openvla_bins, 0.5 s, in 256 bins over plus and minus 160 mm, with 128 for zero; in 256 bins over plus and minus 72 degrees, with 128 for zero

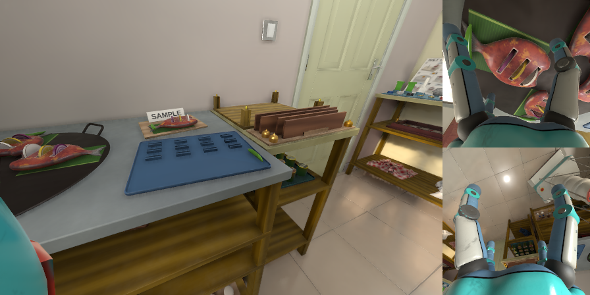R 434 -8 -188, 0 89 45, -77 -29 57, 126, tips 0 -73 123, 72 0 123, 0 72 123, -72 0 123. L -641 27 302, 0 89 46, 2 -46 89, 126, tips 0 70 124, 92 0 112, 0 -70 123, -96 0 109. Base. Head 40 27. Camera 221, 0 -89 -45

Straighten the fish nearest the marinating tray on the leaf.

128 128 128 128 128 128 255 128 128 128 128 128 128 128 128 128 128 128 128 128 138 132 128 128 128 255 128 128 128 128 128 129 128 128 128 128 128 128 128 128 128 128 128
